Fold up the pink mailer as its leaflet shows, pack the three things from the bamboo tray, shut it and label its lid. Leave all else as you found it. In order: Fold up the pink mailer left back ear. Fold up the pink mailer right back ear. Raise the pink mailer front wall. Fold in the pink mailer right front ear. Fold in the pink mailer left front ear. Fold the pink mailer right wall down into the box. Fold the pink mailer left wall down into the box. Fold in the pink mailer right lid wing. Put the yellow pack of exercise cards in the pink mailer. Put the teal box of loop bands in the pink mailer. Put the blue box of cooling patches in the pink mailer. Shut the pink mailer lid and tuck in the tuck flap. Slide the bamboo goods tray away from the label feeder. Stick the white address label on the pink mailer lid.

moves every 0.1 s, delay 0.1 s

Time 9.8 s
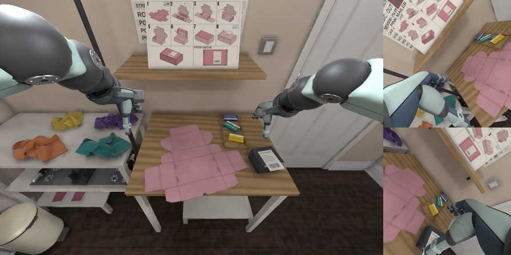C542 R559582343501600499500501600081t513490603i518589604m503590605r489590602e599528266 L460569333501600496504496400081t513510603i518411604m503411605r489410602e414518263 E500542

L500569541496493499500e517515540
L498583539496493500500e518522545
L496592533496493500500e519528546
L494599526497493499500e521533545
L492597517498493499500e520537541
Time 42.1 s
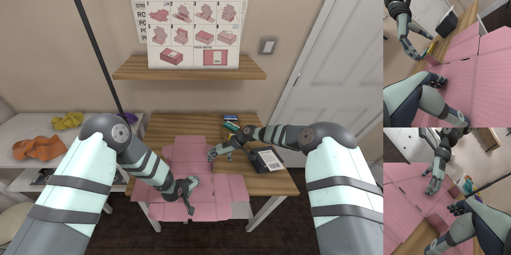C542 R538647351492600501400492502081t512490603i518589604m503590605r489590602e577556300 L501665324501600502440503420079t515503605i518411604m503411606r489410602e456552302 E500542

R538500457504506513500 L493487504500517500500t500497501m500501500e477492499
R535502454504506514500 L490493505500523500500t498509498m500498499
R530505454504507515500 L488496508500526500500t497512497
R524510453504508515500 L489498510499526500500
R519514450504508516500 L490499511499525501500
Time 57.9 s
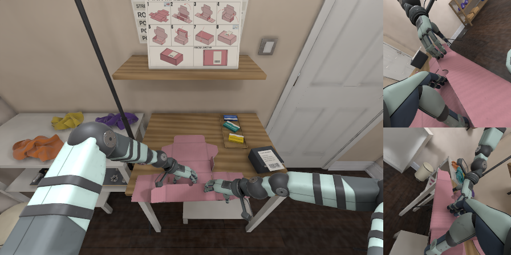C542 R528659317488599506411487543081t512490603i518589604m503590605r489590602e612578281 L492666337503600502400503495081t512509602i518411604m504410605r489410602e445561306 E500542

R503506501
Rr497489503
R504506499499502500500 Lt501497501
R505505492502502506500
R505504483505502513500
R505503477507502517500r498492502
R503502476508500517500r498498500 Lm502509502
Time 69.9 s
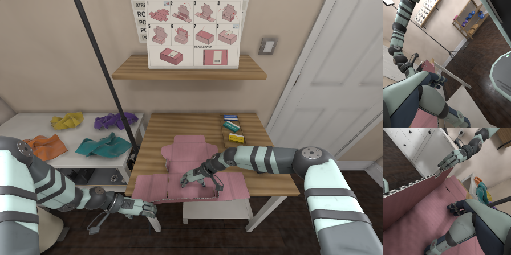C542 R503666332498600501400498500081t512489603i518590604m503590605r489590603e579580303 L450667299521598501402521497081t513510603i518411604m503410605r489410602e406559292 E500542

L500499501
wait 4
Rm499500501
hold
Rt501501500m499500502
hold
R502506498499501498500
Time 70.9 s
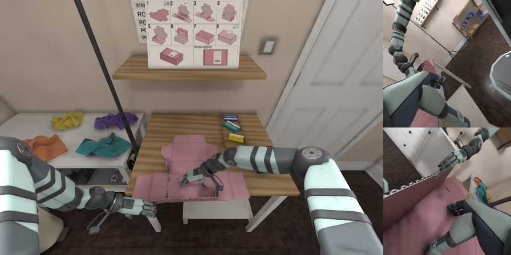C542 R503666332498600501400498500081t512489603i518590604m503590605r489590603e579580303 L450667300521598501402521497081t513510603i518411604m503410605r489410602e406559292 E500542

Rt501501500
Rt502501500
Rt502501500
Rt502502501
Rt502503501
Rt502504501
Rt502505501
hold
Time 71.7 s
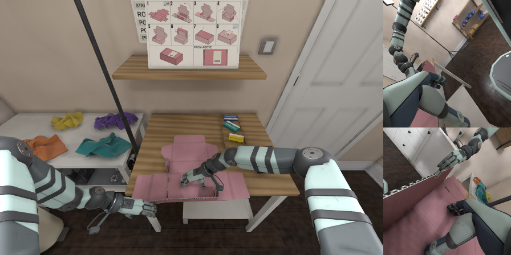C542 R503666332498600501400498500081t513491603i518590604m504590606r489590603e579580303 L450667300521598501402521497081t513510603i518411604m503410605r489410602e406559292 E500542

hold
Rt501503500m498500500
Rt501502500
Rm498499500
Rt501503500
Rt501503501
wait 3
R502508498m499499501 L498497504506499505500
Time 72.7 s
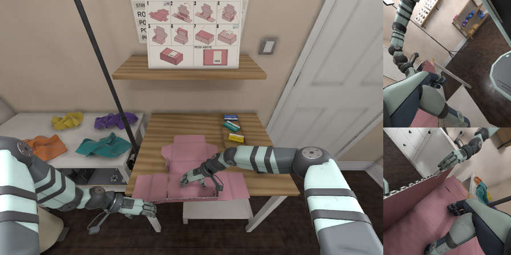C542 R503666332499600501400499500081t513491603i518590604m503590605r489590603e579580303 L450667300521598501402521497081t513510603i518411604m503410605r489410602e406559292 E500542

R502510498 L497494509513498509500
R502510498 L497493511516498511500
Rm499500502 L497494513515499510500
L499493521508499507500
L502492529500499503500
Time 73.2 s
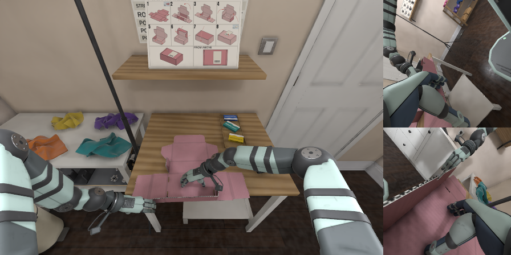C542 R503666332498600501400498500081t513490603i518590604m503589605r489590603e578580304 L448664306506597522400506498081t513510603i518411604m503410605r490410602e410552292 E500542

L510492532493500500500
L518492530489500499500
Rm498501501 L525494524486500500500r498499500
L530495517485500500500
Rt500504501 L533496506486500500500
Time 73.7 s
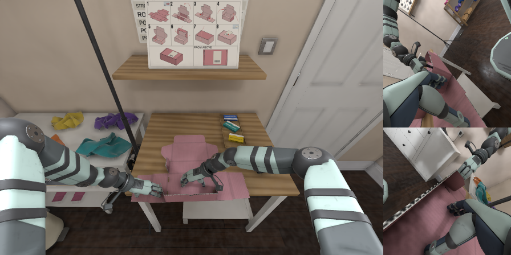C542 R503666332498600501400498500081t513490603i518590604m504589605r489590603e579580303 L456660320505600506400505497081t513510603i518411604m504412606r489410602e420550297 E500542

L533498497488499500500
L530501489490500499500i500497499r501500500
L522502486492500499500i501496499
L505499494501500498500
L489496506509500498500i501497499
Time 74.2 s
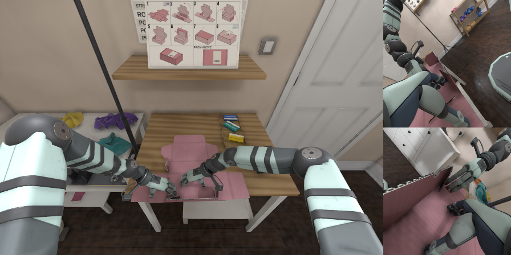C542 R503666332498600501400498500081t513490603i518590604m504589605r489590603e578580303 L470660317506599488400505496081t513510603i517412604m503410605r489410602e427552300 E500542

Rm498502500 L477493511510500498500
L472491510507500498500
Rt500504500 L469491504i501500500
Rm498502501 L469492495i500501501
Rt500503500 L478496476
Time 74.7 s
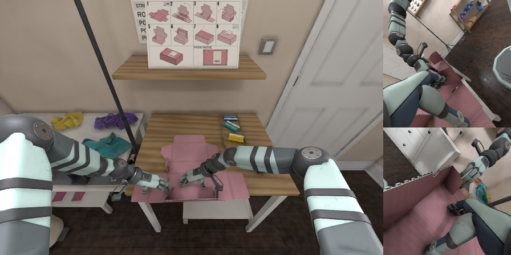C542 R503666332498600501400498500081t513491603i518590604m503589605r489590603e578580303 L460656320509600500400509496081t513510603i518409604m503410605r490410602e419549296 E500542

L490500458500500500500
L501502449
L510501452
Rm498501501 L523501470
Rt500503501 L531501489
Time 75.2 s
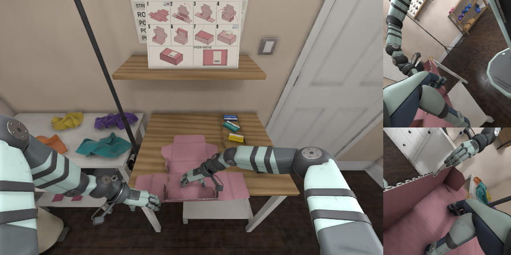C542 R503666332498600501400498500081t513491602i518590604m503590605r489590603e579580304 L457656299509600501400509496081t513510603i518412605m503410605r490410602e416544292 E500542

L525500507
L512500518
L503500522
L500500521
L499500514
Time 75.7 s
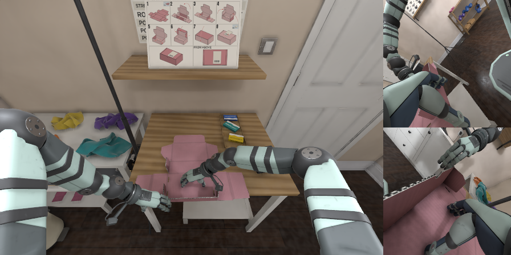C542 R503666332498600501400498500081t513491603i518590604m503589605r489590603e578580304 L465656305509600500400509496081t513510603i518412605m503410605r490410602e421545295 E500542

Lr499500500
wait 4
Rm499502500 L499500501
Lr499500500
hold
Rm499502501 Lr498501500
